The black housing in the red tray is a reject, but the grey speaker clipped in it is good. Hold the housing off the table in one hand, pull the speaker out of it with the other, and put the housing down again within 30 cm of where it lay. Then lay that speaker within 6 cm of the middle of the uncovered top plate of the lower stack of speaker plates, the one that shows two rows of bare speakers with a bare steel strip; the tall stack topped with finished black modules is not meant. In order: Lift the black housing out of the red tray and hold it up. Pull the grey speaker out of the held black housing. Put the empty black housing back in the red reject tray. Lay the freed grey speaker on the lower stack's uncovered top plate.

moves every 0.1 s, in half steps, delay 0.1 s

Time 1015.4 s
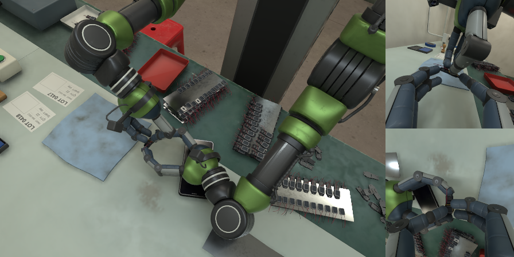C557 R488635328520596481411526538009t500487628i512511629m488515632e503586421 L490636326411507546544485588034t500527645i512474647m488478646e577583338

Ri500502500
hold
R501496502
hold
hold
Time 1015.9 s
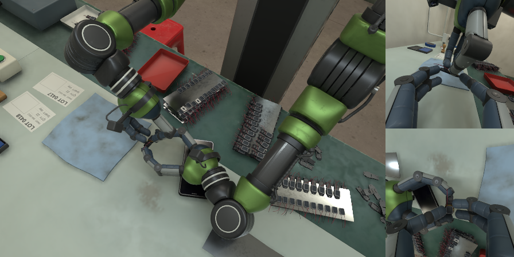C557 R488634328520596481411526538012t500486628i512513629m488516632e503586421 L490636326411507546544485588034t500527645i512474647m488478646e577583338

hold
R498496501t500500501i500500501
R497494499496498502500t500499501i500501501
R496492500495496503500i500501501m500499499
R497494499495496504500t500499501i500501501
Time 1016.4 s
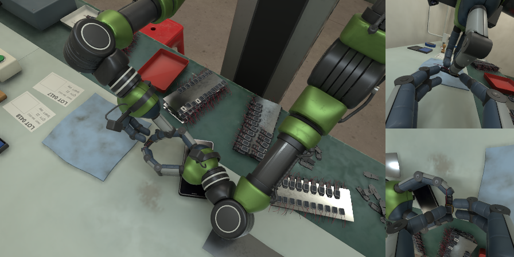C557 R487634328519596480411526537012t500485629i512514629m488516632e503586421 L490636326411507546544485588034t500527645i512474647m488478646e577583338

R498496501497496504500t500499501i500501501
hold
hold
hold
R503498501506502513500
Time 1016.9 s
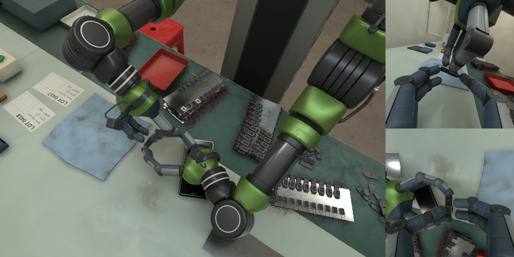C557 R487633328518596479410525535013t500484630i512514630m488515631e503586421 L490636326411507546544485588034t500527645i512474647m488478646e577583338

R504498500510504526500
R504496500514506533500
R504496500511506532500
R503496501508504523500
hold
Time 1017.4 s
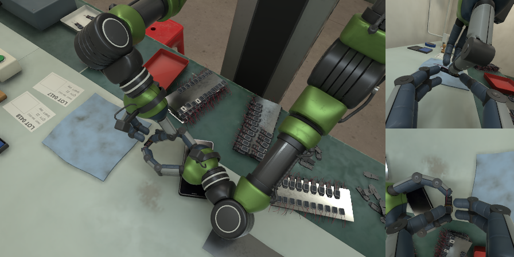C557 R487633328500599486408506539013t500484630i512514630m488515631e503586422 L490636326411507546545485588034t500527645i512474647m488478646e577583338

hold
hold
hold
Rt500504500i500496500m500496500
Rt500505500i500495500m500495500
Rt500505500i500495500m500495500
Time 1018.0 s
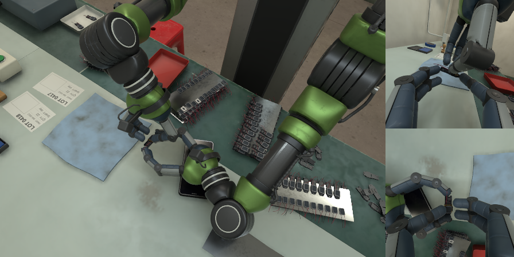C557 R487633328498599487408504539008t500487630i512512630m488513631e503586422 L490636326411507546545485588034t500527645i512474647m488478646e577583338

Rt500505500i500495500m500495500
Rt500505500i500495500m500495500
Rt500500499i500495500m500495500
Rt500501499i500500499m500500499
Rt500503499i500499499m500499499 Lt500498500i500502500
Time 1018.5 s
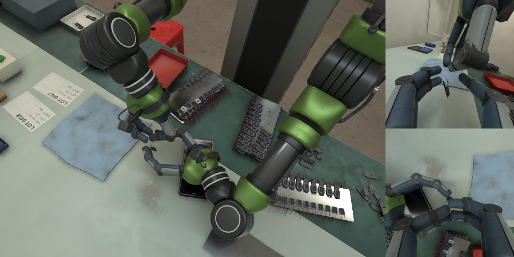C557 R487633328498599487408504539000t500491629i512506630m488506631e503586422 L490636326411507546545485588031t500525645i512477646m488478646e577583338

Lt500501501i500499501m500498501
Lt500498499i500501500m500501500
Rm500499500 Lt500500501i500499500m500499501
Ri500499500 Lt500500501
Lt500501500
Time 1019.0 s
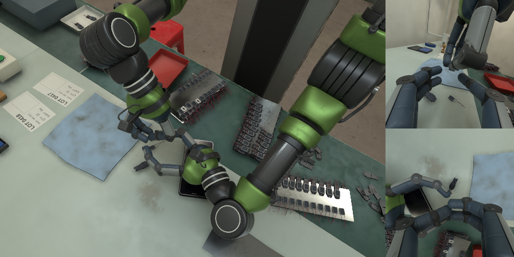C557 R487633328498599487408504539000t500495629i512506630m488506630e503586422 L490636326411507546544485588031t500525646i512477646m488477647e577583338

Rm500499500
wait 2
Ri500499500
hold
Rt500497500i500503500m500503500 L501500502499500498500
Rt500490501i500510501m500509501
Rt500486501i500513501m500513501 L503502501499500494500
Ri500511500 L503502501498500492500
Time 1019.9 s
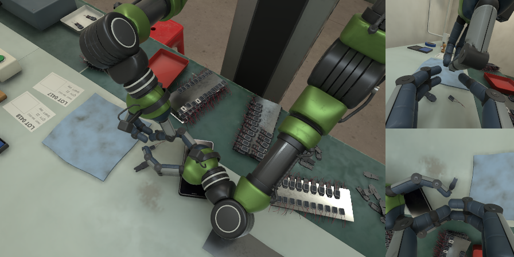C557 R487633328498599487408504539005t500488629i512511631m488511631e503586422 L490636326412508546544485588032t500525645i512476646m488477647e577583338

Rt500494500m500506500 L504504500498500487500
L504504498499500483500
Ri500501500 L505506497497500479500
L507506497496498478500
L507508497497498475500
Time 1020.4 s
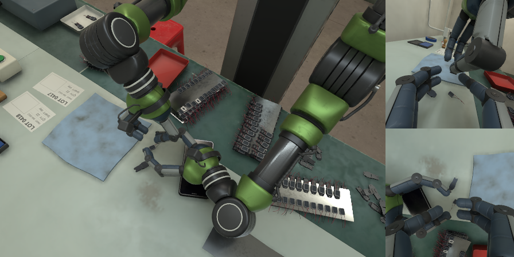C557 R487633328498599487408504539022t500480630i512519630m488519631e503586422 L491637326413518546543481589032t500525645i512476646m488477647e579584340

L509508496496498473500
L510508493496496469500
L514508491495496467500
L517508490496494464500
L518506487495492462500
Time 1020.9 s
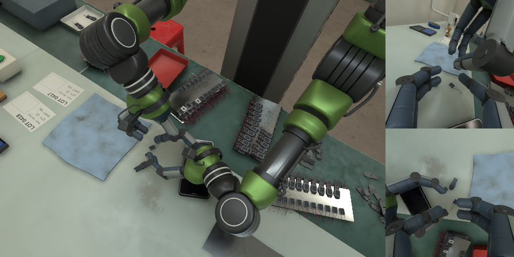C557 R487633328498599487408504539022t500480630i512519630m488519631e503586422 L493640324417536543537476590032t500525645i512476646m488477647e582585344

L520506486495490461500
L522504485495488461500
L525504484495486461500
R501500502 L526500481494482459500
R500504500502504499500 L530500479494480459500
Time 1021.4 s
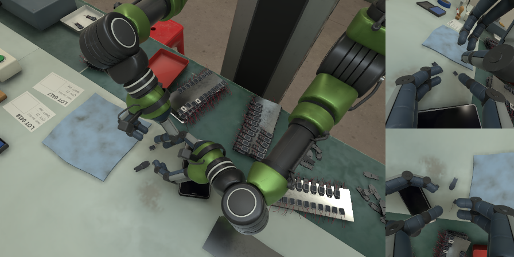C557 R487633328498599487408504539022t500480630i512519630m488519631e503586422 L497642321427558536522470593032t500525645i512476646m488477647e586586348

R496512497502510499500 L531496476494478459500
R495522494505520497500 L535496477495476458500
R491530491507528497500 L537492476495474458500
R490538487507532497500 L539490475495472458500
R487542486510536498500 L540488477496470460500
